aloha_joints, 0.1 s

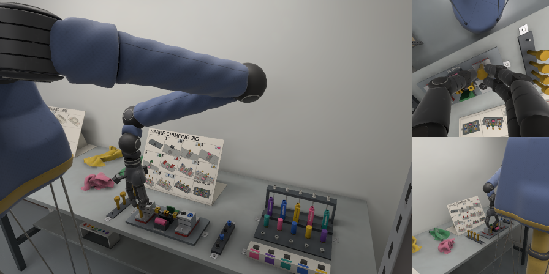R joints 75 37 -117 133 -72 -34 123, 406 -159 901, 1 -1 -100, 47 88 0, 12, tips 0 -18 176, 15 17 177, -15 17 177. Torso joints 915. Base. Camera -276 -783 1543, 83 40 -38, 42 -91 -3
[1.315, 0.641, -2.046, 2.328, -1.250, -0.591, 2.141, 0.08, 0.000, -0.018, 0.176, 0.015, 0.017, 0.177, -0.015, 0.017, 0.177, 0.915, 0.000, 0.000, 0.000]

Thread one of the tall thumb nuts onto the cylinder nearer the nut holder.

[1.299, 0.650, -2.027, 2.323, -1.260, -0.589, 2.553, 0.00, 0.000, -0.005, 0.171, 0.015, 0.008, 0.174, -0.015, 0.007, 0.174, 0.917, 0.000, 0.000, 0.000]
